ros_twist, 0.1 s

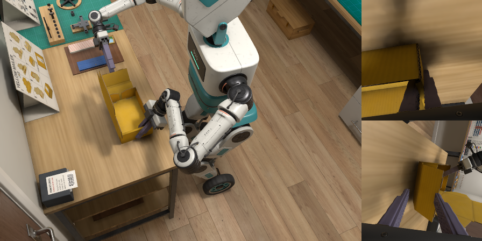R 468 -249 92, -7 89 -45, -7 45 89, 55. L 432 108 30, 60 6 -80, -10 99 0, 9. Base. Camera 552 903 1424, -20 -49 -85, -95 30 5

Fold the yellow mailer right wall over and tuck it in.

right_twist: {linear: {x: -0.002, y: 0.007, z: -0.047}, angular: {x: 0.08, y: 0.04, z: 0.06}}
right_gripper: {position: 0.055}
left_twist: {linear: {x: 0.000, y: 0.000, z: 0.000}, angular: {x: 0.00, y: 0.00, z: 0.00}}
left_gripper: {position: 0.000}
cmd_vel: {linear: {x: 0.000, y: 0.000}, angular: {z: 0.00}}
